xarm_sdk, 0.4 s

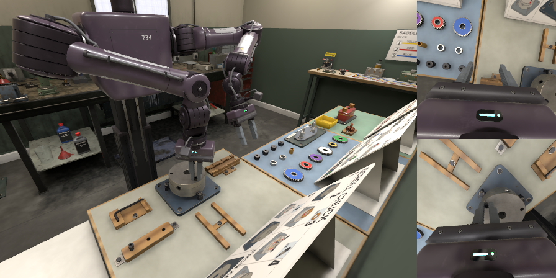R 455 3 959, 0 0 -100, -72 -70 0, 11. L 452 255 1003, 47 3 -88, 7 -100 0, 60. Base. Camera 859 -283 1375, -67 55 -49, 63 77 1
right.set_servo_cartesian([455.2, 2.9, 958.7, -179.9, 0.1, -45.9])
right.set_gripper_position(82)
left.set_servo_cartesian([451.9, 255.4, 1003.0, -179.8, -28.1, 3.8])
left.set_gripper_position(462)
base.move(0.0, 0.0, 0.0)

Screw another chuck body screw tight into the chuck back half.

right.set_servo_cartesian([454.7, 2.4, 959.0, -179.9, 0.0, -97.2])
right.set_gripper_position(0)
left.set_servo_cartesian([451.8, 255.5, 1002.4, -179.8, -28.0, 3.8])
base.move(-0.1, 0.0, 0.0)
